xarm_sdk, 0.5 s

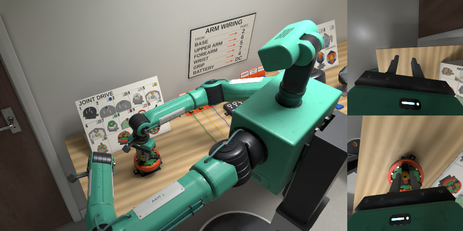R 510 234 910, 0 0 -100, 95 32 0, 25. L 509 503 945, 30 17 -94, 86 -48 18, 36. Base. Camera -192 769 1996, 50 -52 -69, -72 -70 1
right.set_servo_cartesian([509.7, 234.2, 909.6, 179.9, 0.2, 108.7])
right.set_gripper_position(192)
left.set_servo_cartesian([508.8, 503.3, 945.0, 169.2, -17.0, 63.7])
left.set_gripper_position(276)
base.move(0.0, 0.0, 0.0)

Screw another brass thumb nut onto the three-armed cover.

right.set_servo_cartesian([509.7, 235.1, 909.4, 179.7, -0.2, 45.0])
right.set_gripper_position(7)
left.set_servo_cartesian([508.6, 503.6, 945.0, 169.2, -17.0, 63.7])
